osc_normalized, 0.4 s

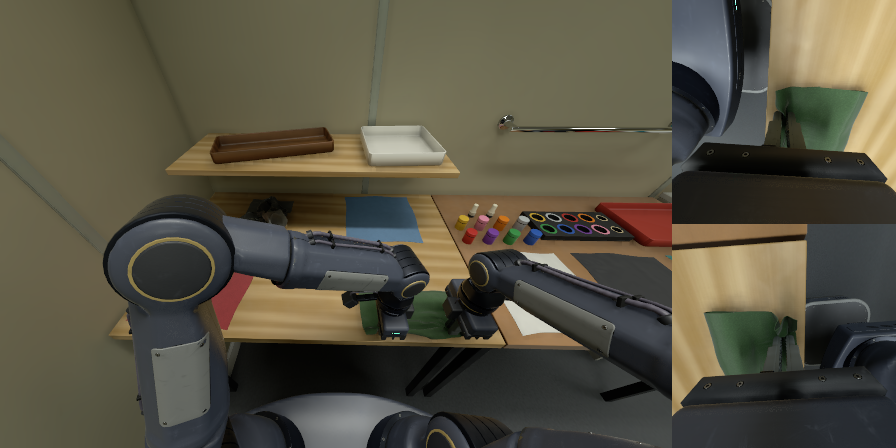R 283 -276 13, 0 0 -100, -100 -1 0, 6. L 282 -112 13, 0 0 -100, 100 0 0, 7. Base. Head 0 42. Camera 54 -1 550, 74 0 -67, 0 -100 0

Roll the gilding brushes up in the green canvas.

[-0.001, -0.006, 0.019, 0.000, 0.000, 0.000, 0.94, -0.003, 0.001, 0.013, 0.000, 0.000, 0.000, 0.93, 0.000, 0.000, 0.000, 0.000, 0.000]
